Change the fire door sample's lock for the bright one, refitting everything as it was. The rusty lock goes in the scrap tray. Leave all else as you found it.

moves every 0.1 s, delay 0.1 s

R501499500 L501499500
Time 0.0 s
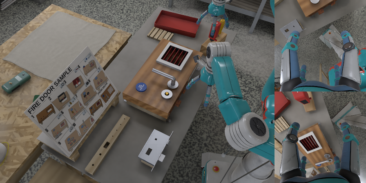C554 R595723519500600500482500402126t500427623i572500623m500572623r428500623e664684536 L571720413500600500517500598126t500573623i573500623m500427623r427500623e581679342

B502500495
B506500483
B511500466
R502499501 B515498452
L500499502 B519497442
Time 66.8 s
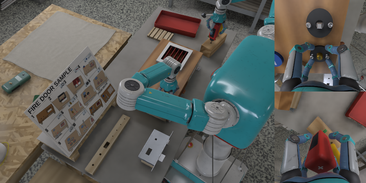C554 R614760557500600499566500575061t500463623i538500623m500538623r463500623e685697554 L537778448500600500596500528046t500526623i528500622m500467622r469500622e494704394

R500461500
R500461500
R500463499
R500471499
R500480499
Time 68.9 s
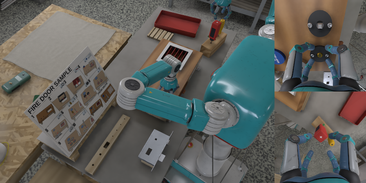C554 R614738557501600499566500575061t500463623i538500623m500538623r463500623e685693552 L538775449500600500596500528045t500526623i528500622m500467622r469500622e494702394

L500492500i478502491m502522492r519502493
L501486499i478502491m502522492r519502493e502490499
L499481501i478502491m502522492r519502493e502485497
L491483510i478502491m502522492r519502493e502491500
L482489519i478502491m502522492r519502493e501498503
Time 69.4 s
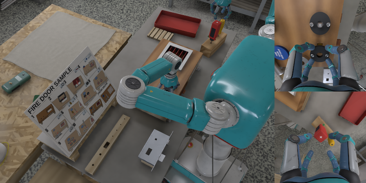C554 R614738557501600499566500575061t500463623i538500623m500538623r463500623e685693552 L537769449500600500596500528045t500526623i528500622m500467622r469500622e495698393

L477496524i478502491m502522492r519502493
L477502525i478502491m503522492r519502493
L483512519i478502491m503522492r519502493
L490520511i478502491m503522492r519502493
L496519504i478502491m503522492r519502493
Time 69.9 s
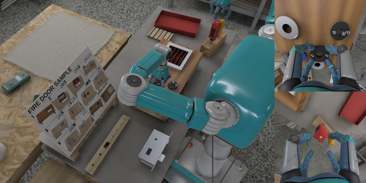C554 R614738557501600499566500575061t500463623i538500623m500538623r463500623e685693552 L526771461500600500596500528045t500526623i528500622m500467622r469500622e495702398

L499513500i478502491m503522492r519502493
L500509499i478502491m503522492r519502493
L501507500i478502491m503522492r519502493
Li478502491m503522492r519502493
L501500499i478502491m503522492r519502493
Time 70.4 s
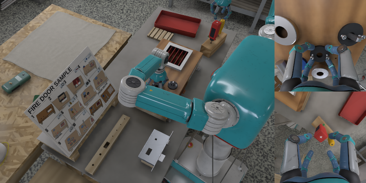C554 R614738557501600499566500575061t500463623i538500623m500538623r463500623e685693552 L525778462500600500596500528045t500526623i528500622m500467622r469500622e495705399

Li478502491m503522492r519503493
Li478502491m503522492r519503493
L500500499t500488496i483502494m502517495r515502496
Lt500496499i494501499m501506499r505501499
Lt500501500i501500500m500499500r499500500
Lt500502500i502500500m500498500r498500500
Lt500503500i503500500m500497500r497500500
Lt500504500i504500500m500496500r496500500
Lt500511500i509500500m500491500r493500500
